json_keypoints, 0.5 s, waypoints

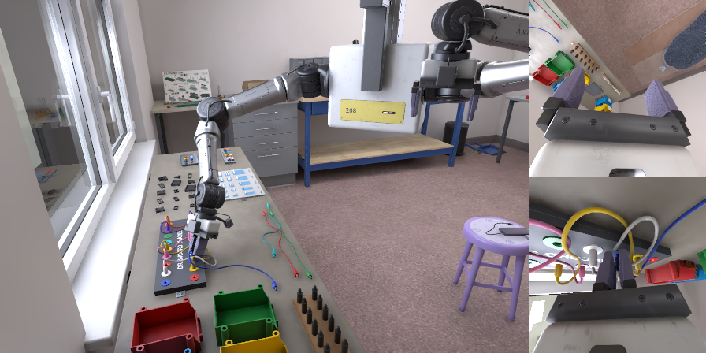R 579 -384 45, 46 -5 -88, 11 99 0, 10. L 431 221 482, 0 0 -100, 0 100 0, 94. Base. Camera 1225 250 634, -80 -47 -37, -49 87 -4
{"right": {"points": [523.7, -377.7, 151.0, 577.6, -398.9, 44.9, 581.0, -369.5, 44.8]}, "left": {"points": [430.5, 220.6, 602.5, 430.6, 277.6, 482.4, 430.7, 163.6, 482.5]}, "base": [0.0, 0.0, 0.000]}

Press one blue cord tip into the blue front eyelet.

{"right": {"points": [519.7, -378.6, 137.1, 572.5, -395.4, 30.1, 574.8, -375.5, 30.0]}, "left": {"points": [429.4, 220.7, 602.2, 429.4, 277.6, 482.2, 429.5, 163.6, 482.3]}, "base": [-0.4, -0.4, 0.000]}
